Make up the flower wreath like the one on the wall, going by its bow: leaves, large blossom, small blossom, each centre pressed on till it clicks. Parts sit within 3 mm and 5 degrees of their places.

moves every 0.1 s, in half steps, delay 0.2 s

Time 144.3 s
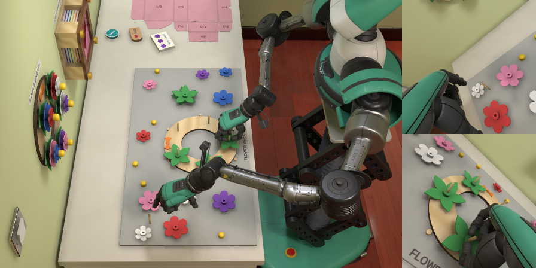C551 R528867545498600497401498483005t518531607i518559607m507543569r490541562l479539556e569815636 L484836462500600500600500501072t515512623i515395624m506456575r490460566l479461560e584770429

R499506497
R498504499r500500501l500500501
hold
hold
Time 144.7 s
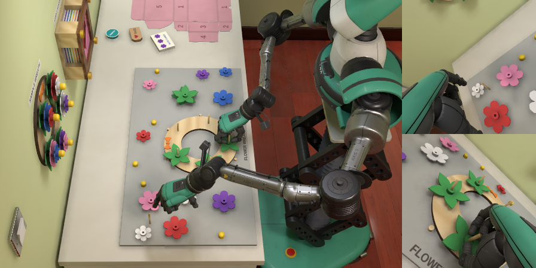C551 R528868545497600496402496481006t517531607i518560608m507543571r490541563l479539557e569815636 L484836462500600500600500501072t515512623i515395624m506456575r490460566l479461560e584770429

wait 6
R498500499500490500500
R501498498502480501500e491482516
R501498498502474501500
R501500498500476500500t500500499
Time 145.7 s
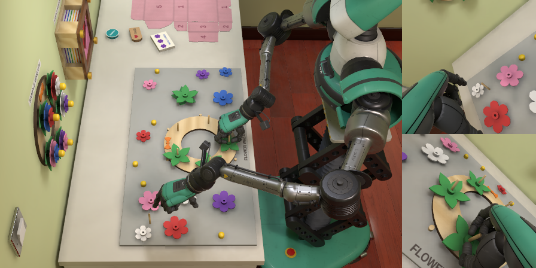C551 R528868545497600496403496476006t518531607i518560608m507543572r490541564l478539558e568813638 L484836462500600500600500501072t515512623i515395624m506456575r490460566l479461560e584770429

R498502499500486500500
R498504499
hold
R499502497500500500500
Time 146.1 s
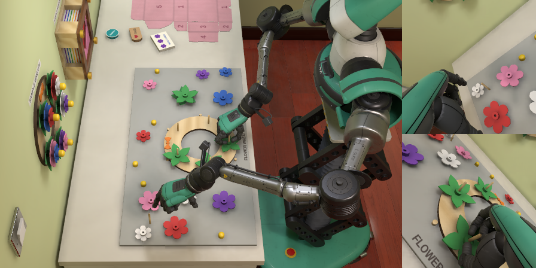C551 R528868545497600496407496463006t518530607i518559608m507543572r490541564l478539558e568811640 L484836462500600500600500501072t515512623i515395624m506456575r490460566l479461560e584770429

hold
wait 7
R501496498500488500500t499502499
R503492499502478501500t499503499i500498500m500500499r500500499l500500499
R502492501502484501500t500503499m500500498r500500498l500500498
